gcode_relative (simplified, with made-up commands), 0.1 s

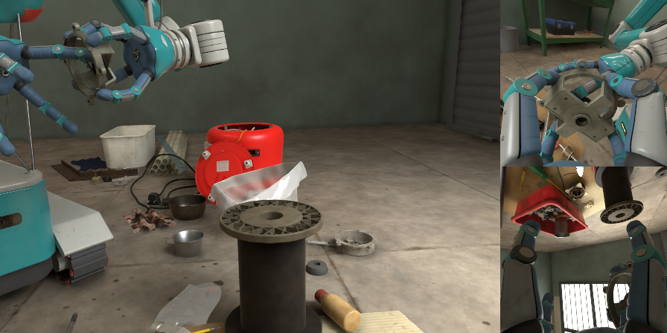R 456 44 379, 76 33 -56, 16 74 65, 126, tips 0 -73 123, 72 0 123, 0 84 117, -72 0 123. L 448 104 428, -4 -99 -14, -59 -9 80, 78, tips 0 44 122, 46 0 123, 0 -48 123, -45 0 123. Camera 989 -177 413, -65 72 -23, 75 66 -3

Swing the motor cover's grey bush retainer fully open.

T1 G91 G1 X-0.7 Y-1.0 Z-1.1
T1 M100 (middle) 0.0 -2.8 -0.2
T2 G91 G1 X0.0 Y0.0 Z0.0 A0.0 B0.0 C0.0 S63.5
